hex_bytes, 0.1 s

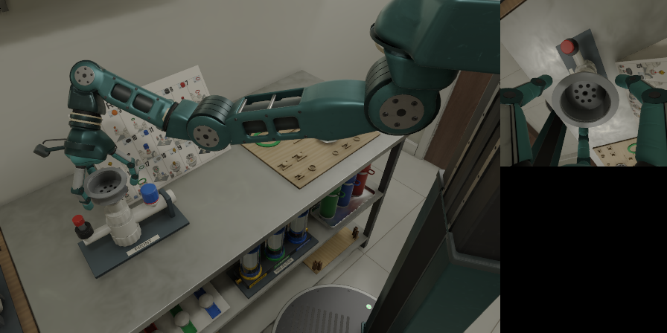R -347 570 561, 0 100 -3, 27 3 96, 109, tips 0 -62 152, 55 32 152, -54 31 152. Base. Camera 783, -1 68 73, 100 2 0

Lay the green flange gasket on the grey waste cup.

7FF7FD7417C180C856458800800800800800800800800800800800800
